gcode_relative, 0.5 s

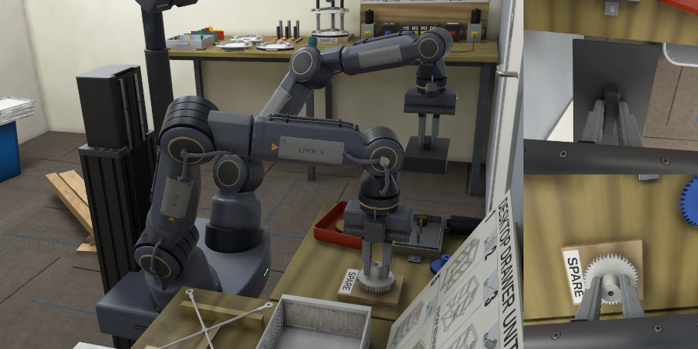R 497 -220 46, 0 0 -100, 100 -1 0, 21. L 544 208 142, 0 0 -100, -100 0 0, 15. Base. Camera 627 -1105 598, -33 86 -38, 94 34 -5

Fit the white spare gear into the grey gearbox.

T1 G91 G1 X15.8 Y51.1 Z47.6 A0.0 B0.0 C0.0 S0.0
T2 G91 G1 X0.0 Y0.0 Z0.0 A0.0 B0.0 C0.0 S0.5
